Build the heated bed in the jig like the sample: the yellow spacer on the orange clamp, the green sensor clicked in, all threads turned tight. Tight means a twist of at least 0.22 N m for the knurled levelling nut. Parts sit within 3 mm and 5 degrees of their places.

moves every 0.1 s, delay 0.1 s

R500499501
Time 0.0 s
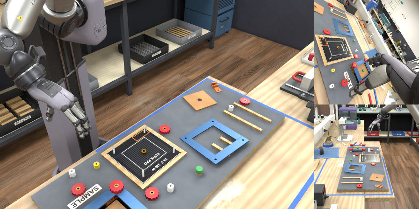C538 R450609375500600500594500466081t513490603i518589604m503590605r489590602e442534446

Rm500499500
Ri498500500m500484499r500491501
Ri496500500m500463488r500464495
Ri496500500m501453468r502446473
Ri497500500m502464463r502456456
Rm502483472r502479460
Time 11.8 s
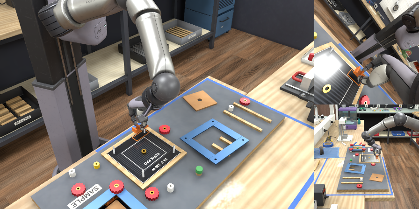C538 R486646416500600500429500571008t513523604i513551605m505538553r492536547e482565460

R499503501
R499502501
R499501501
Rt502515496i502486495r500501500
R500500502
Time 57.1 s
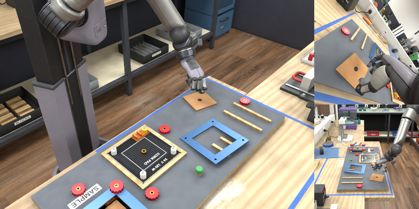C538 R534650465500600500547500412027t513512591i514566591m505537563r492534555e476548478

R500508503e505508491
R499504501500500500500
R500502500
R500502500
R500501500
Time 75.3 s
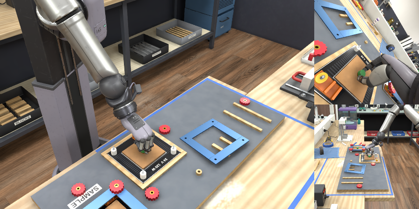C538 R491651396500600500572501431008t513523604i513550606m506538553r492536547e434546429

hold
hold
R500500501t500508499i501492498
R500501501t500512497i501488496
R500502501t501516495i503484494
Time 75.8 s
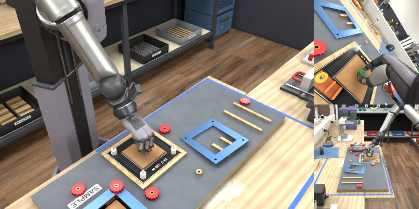C538 R491651396500600500572500431008t513523604i513550606m506538553r492536547e434546429

R500504500t501519494i503482492
R500505500t502522492i504478490
R500507501t502525490i504476488
R500508501t503528488i506473486
R500509501t504531486i507470483
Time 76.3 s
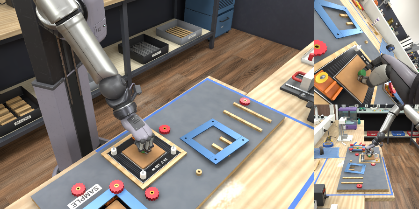C538 R491652396500600500572500431007t512524604i513549605m506538553r492536547e434547428

R500510500t505533484i507468481
R500510500i507468480
R500510500t504533484i507468480
R500509500
R500506500
R500502500
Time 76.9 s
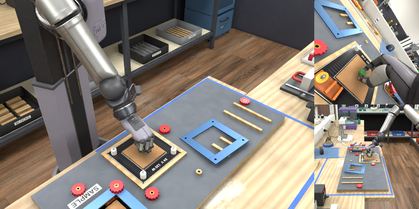C538 R491652396500600500572500431006t512524604i513548605m506538553r492536547e434548428

R500499500
R500497501
R500497501
R500497501
Rt503527489i505473486m500500499r500501499
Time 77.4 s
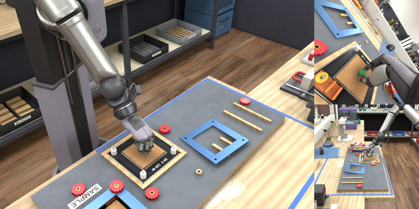C538 R491652396500600500572501431007t512524604i514548605m506538553r492536547e434547429

hold
Rt504530486i506470483
Rt503525490i505475487
R500497501t501509498i501491497
Rt500499500i500501500
R500496501t500498500i500502500
R500494501t500497500i500503500
R501487502t500497500i500504500
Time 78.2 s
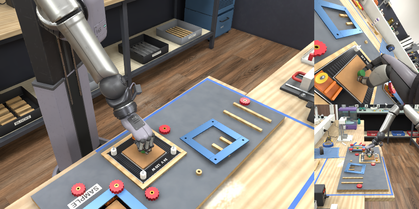C538 R491651396500600500572500431011t512521604i513551606m506538552r492537546e434546430

R505480505t500496500i499507500m500500502r500499504
R517476512t500499500m500499506r500497505
R529477520499500500500t500501500m500498507r500499505
R533485522m500499504r500499505
R529493519m500500502r500499504
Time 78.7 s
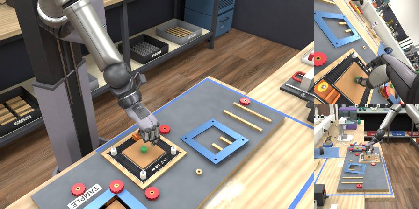C538 R498642400500600500572500431016t512519604i512558606m506536558r492535551e443539440

R517498512t500501500m500500502r500499503
hold
R502499502500500499500r500500501
R500499501m500500502
hold
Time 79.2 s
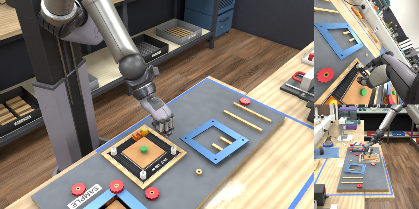C538 R504642404500600500572500431015t512520604i512558606m506536560r492534555e447539443

hold
hold
Rt500497501i500504501
Rt500488502i500514501
Rt500477501i500524500
Rt500474498i500525497
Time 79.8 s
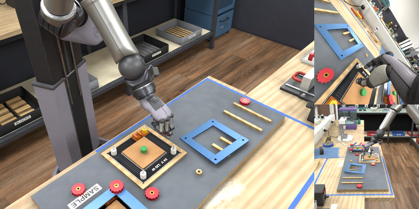C538 R504642404500600499572499431032t512509606i512572607m506536562r492534555e447539442

Rt501480497i501517497
hold
Rt500495499
hold
R501499502t500504501i500496501
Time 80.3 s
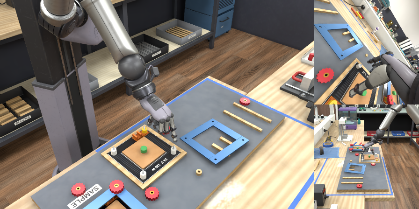C538 R504642404500600499572499431061t513489603i513589604m506536562r492534555e447539442

R509499506500501500500t500509500i499489497
R519499512t500513496i500489495
R533499521500503500500t500511494i500487487
R544500528500504500500i501490489
R551505533500506500500t499500494i500490493
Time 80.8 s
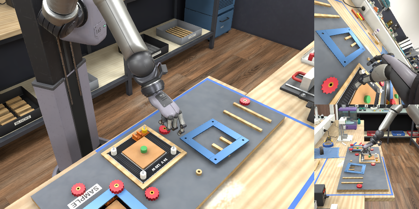C538 R513642410500600500570500429031t510510603i513570594m506537562r492534555e458539452

R553510534500507500500t502495492i500497497
R548519531500506500500i500497499
R540525527500505500500t499500489
R525526518t500505495i500499500
R512522510500502500500t500507500i501492498m500500499r500500499
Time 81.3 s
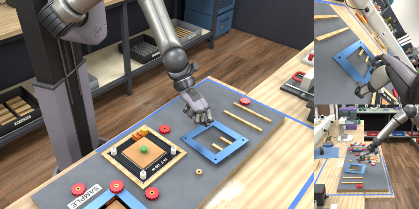C538 R533651423499600500564500423028t513510593i513565591m506536562r492534555e481554478

R503514503t500499499i500499500m500500501r499500500
R500509501t501502497r500500501
R500504500t500499496r500500501
R500502501t501503498
Rt500504499i500499500
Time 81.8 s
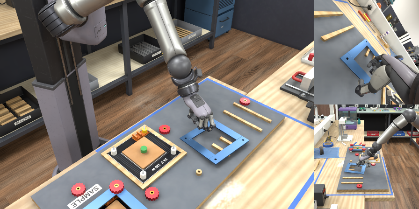C538 R534655423499600500563500422026t513512591i513564591m506536563r492534556e482557477

Rt501512498i502489497m500500498r500500498
Rt500502500i500501500m499500500r500500499
hold
Rm500500501r500500501
hold
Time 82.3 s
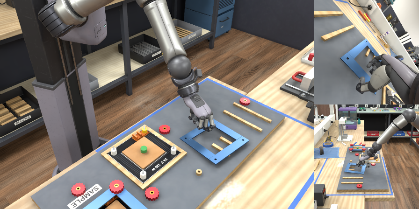C538 R534655423500600500563500422022t513516591i514564591m505536563r492534555e482557477

R500503500500500499500
R500506501
R500509501499500499500
R500510501
R500509501e497501481
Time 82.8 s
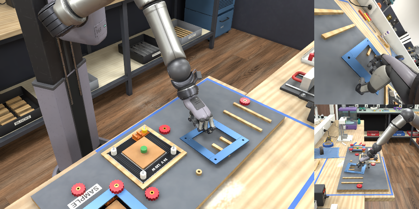C538 R534658423501600499563499422023t513515591i514564591m505536563r492534556e482557473

R499506501e497501484
R499503501e498500490
Re500500498
Re500500499
Rt500499500e500501499
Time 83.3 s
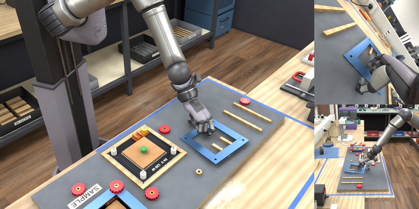C538 R534659423501600499563499422023t514515590i514564591m505536563r492534556e481557469

Re500501499
Re500501499
Ri500500501e500500499
Rt499499501e500500500
Re500500500
Rt500503501i500496501e500501500
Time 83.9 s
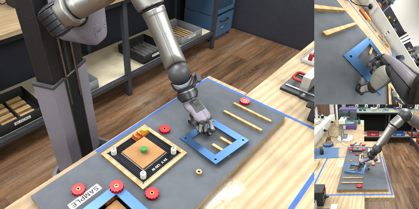C538 R534659423501600499563499422023t513515591i514564591m505536563r492534556e481557469

Rt500504500i500495500e500501500
Re501501500
Ri501495500e501501500
Rt501502500i501495500e501501500
Rt501503500e500501500
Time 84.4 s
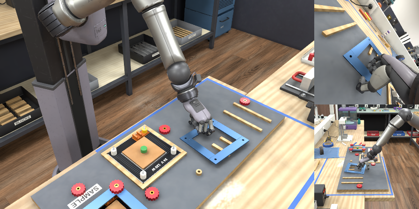C538 R534659423501600499563499422017t514518590i514559591m505536563r492534556e481557469

Ri500495500e500501500
Rt500504500i500495500e500500500
Re500500500
Rt500502499i500498499m500500499e501501500
Rt500507497i501493496m500500498r500500498e500500500
Rt501512495i502488494m500500497e500500500
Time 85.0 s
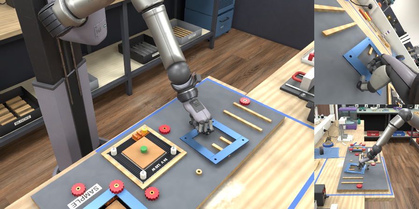C538 R534659423501600499563499422012t514521590i515555591m505536562r492534555e481557469

Rt501513495i502487494m500500497r500500497e500500500
Rt502514495i503486494m500500497e500500500
Rm500500497r500500498e500500500
Rr500500498e500501499
Rt501514494m500500497r500500498e500501499
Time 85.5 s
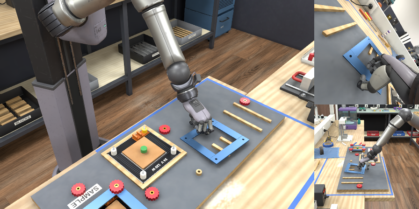C538 R534659423501600499563499422011t515522591i517555591m505536557r492534552e481557469

Re500501499
Rm500500497r500500498e500500499
Re500501499
Re500500499
R500500501m500501499r500501498e500500500
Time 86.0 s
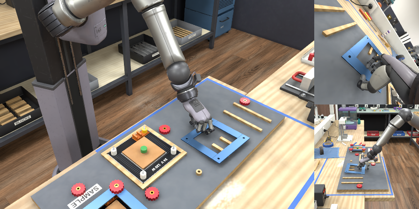C538 R534659423501600499563499422011t514522591i517555591m506536554r492534549e481557469

R500498501e500499501
R500497501e500499502
R500496501e500499503
R500494501t503514494r500501499e500498504
R500493501e500498505
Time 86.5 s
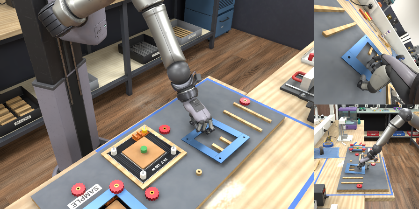C538 R534659423500600499563499422011t514522591i517555592m505537553r492535548e481557470

R500493501e500497506
R500492500e500498506
R500491501e499497508
R500489501e499496510
R500487501e499497512
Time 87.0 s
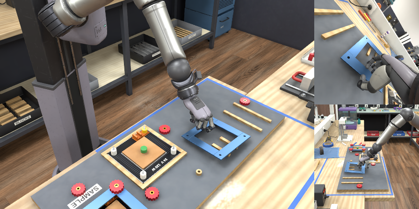C538 R534656423500600500563499422011t514522591i517554592m505537553r492536547e481556473

R500487501e499498512
R500489501e499498512
R500491501e500499509
R499494501500500500500e499499506
R499495501
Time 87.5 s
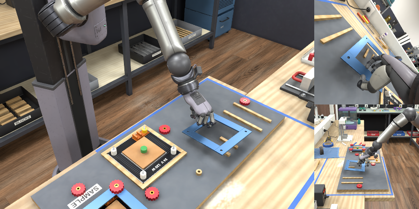C538 R534652423500600499563499423011t514522591i517554592m505537553r492536547e481555478

hold
R500498501
hold
Rt504514493r500501500
hold
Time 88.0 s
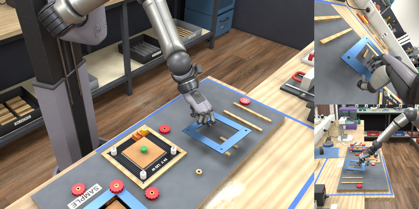C538 R534651423501600500563499423011t514522591i517554592m505537553r492536547e481555478

R498497501
R491490499
R481482496
R468481491501500500500
R458485488502499500500
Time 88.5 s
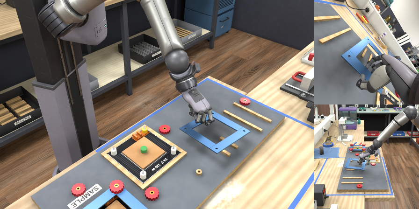C538 R530648422501600499563499422011t516522591i517555592m505537553r492537547e476548473

R452491487503499500500
R451494488503498500500
R451497489503498501500
R451498489503498501500
R450499488503499501500
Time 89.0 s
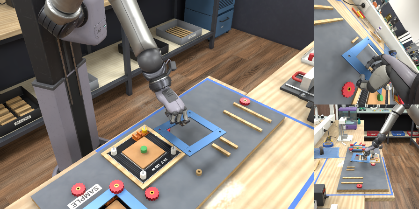C538 R509645416500600504565503424011t516522591i517555592m505537553r492537547e454538450

R450499487503499500500
R450499487503499500500
R452500488
R458501490501499501500
R466503492501499501500
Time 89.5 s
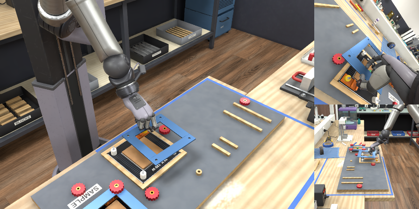C538 R487645410500600508566506425011t517522591i517555592m505537553r492537547e433537439

R479503496
R491504499
R498503501e495504494
R500502500
R501501500
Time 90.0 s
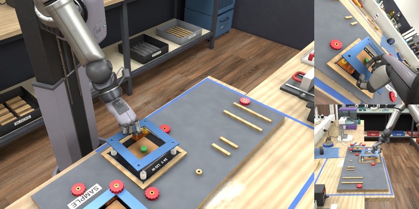C538 R480647408499600509567508426011t517522591i517555592m505537553r492537547e428538436

hold
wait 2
R500499502
hold
R500500501
R500500500500497500500
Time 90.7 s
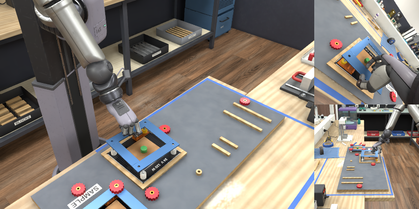C538 R480647408499600509567508426011t517522591i517555592m505537553r492537547e428539435

R500501500500495500500
R500501500500494500500
R499501500499495499500
R500501501
R500501501
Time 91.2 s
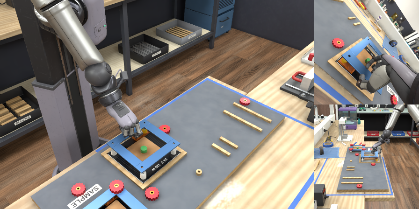C538 R480648408499600509572507431011t517522591i517555592m505537553r492537547e425540433

R500501501
hold
R500500501
hold
hold
hold
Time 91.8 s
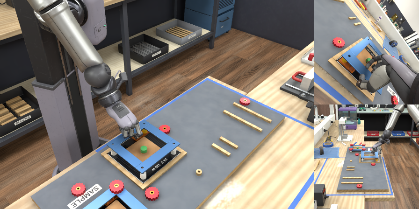C538 R480649408499600509572507431011t517522591i517555592m505537553r492537547e425541433

hold
R501500500
R501501500500499500500
R501503500
R500503501
R500503501
R500502501
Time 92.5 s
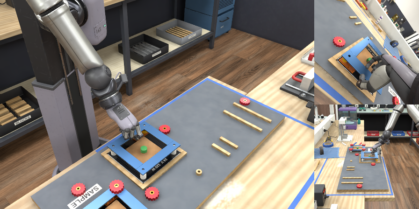C538 R480650407499600509572507431011t517522591i517555592m505537553r492537547e425542431

R500502501
R500503501
R500503501
R500503501
R501503501
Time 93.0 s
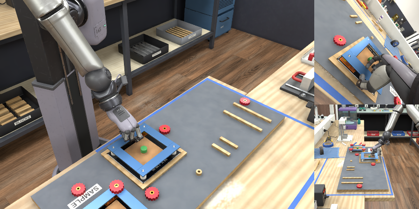C538 R480652407498600509572507431011t517522591i517555592m505537553r492537547e425544430

hold
R500501501
hold
hold
hold
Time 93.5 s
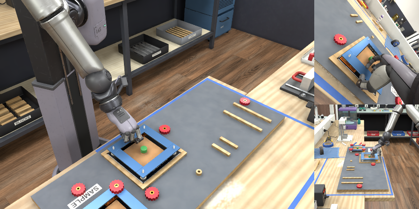C538 R480653407499600509572507431011t517522591i517555592m505537553r492537547e425544429

Rt502511495i500489495
Rt501504499i500496499
Rt500499500i500501500
Rt499498500i500502500
Rt499496500i500503499
Rt499495501i500504500
Rt499498500i499504500m500499503r500499502
Rt499500499i498503500m500500505r500498505
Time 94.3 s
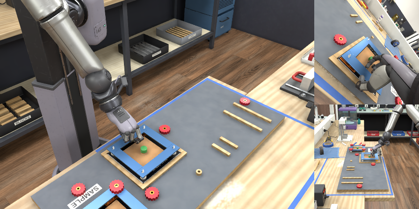C538 R480653407499600509572507431018t516517592i517559592m505537553r492537547e425544429

R501498502t499501499m500500505r500498505
R502488502499500500500t499501499i498500500m500500505r500498506
R506477504498500500500m500500504r500499504
R517470511495500500500t499500500m500500503r500500503
R529470519493500499500m500500502
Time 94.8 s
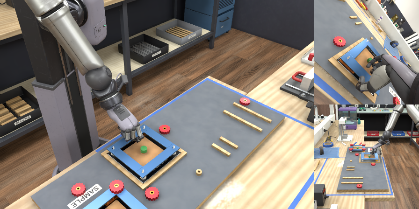C538 R481648408499600508572506431018t515518591i514560592m505537561r492534554e427539435

R534479521494500499500r500500501
R530490518495501499500
R519497511
R508500505499500500500
hold
